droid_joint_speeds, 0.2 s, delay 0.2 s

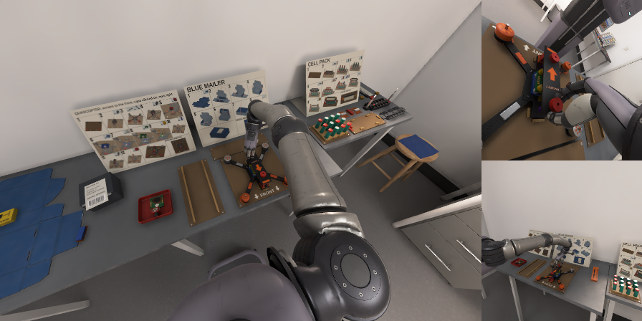R joints 94 21 21 36 -9 -93 -154, 520 -246 71, 1 0 -100, -80 59 -1, 27, tips 13 19 104, 20 58 106, 6 59 105, -8 34 55. Torso joints 813. Base. Head -22 55. Camera 119 -29 665, 53 -21 -82, -38 -93 0

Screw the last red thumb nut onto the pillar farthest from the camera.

[-0.01, -0.02, 0.00, -0.02, -0.02, -0.03, -0.04, 0.78, 0.000, 0.008, 0.000, 0.000, 0.007, -0.004, -0.003, 0.013, 0.001, 0.000, 0.000, 0.000, 0.000, 0.000, 0.000, 0.00, 0.00, 0.00]
